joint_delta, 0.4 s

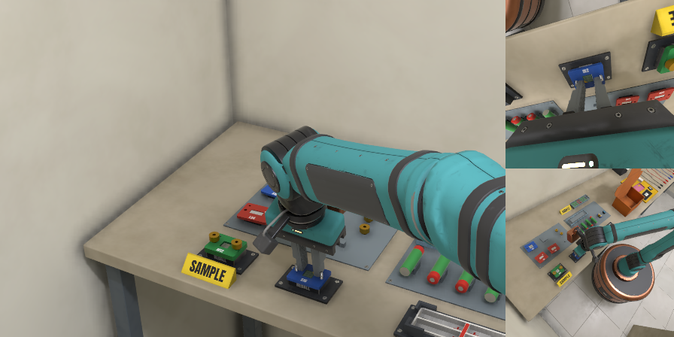R joints -9 -9 120 -12 59 60, 584 43 38, 20 -15 -97, 71 71 4, 18. Camera -350 348 806, 83 -20 -51, -25 -97 -4

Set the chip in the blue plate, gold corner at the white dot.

R501496488504519494501
